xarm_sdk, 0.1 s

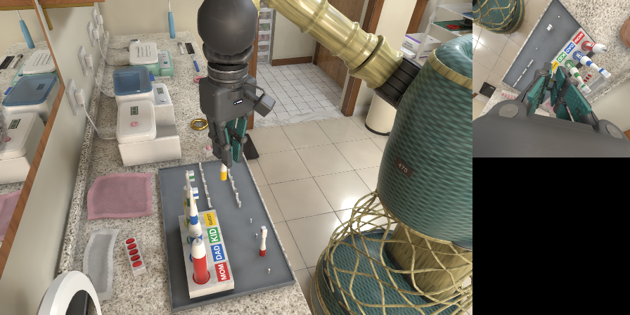R 686 9 1056, 1 -1 -100, 95 31 0, 10. Camera 826 460 1428, -25 -73 -63, -95 32 1
arm.set_servo_cartesian([686.2, 8.8, 1055.5, 179.7, 0.5, 108.2])
arm.set_gripper_position(75)

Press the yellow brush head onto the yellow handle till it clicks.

arm.set_servo_cartesian([700.0, -1.4, 1068.4, 180.2, 0.7, 128.5])
arm.set_gripper_position(0)
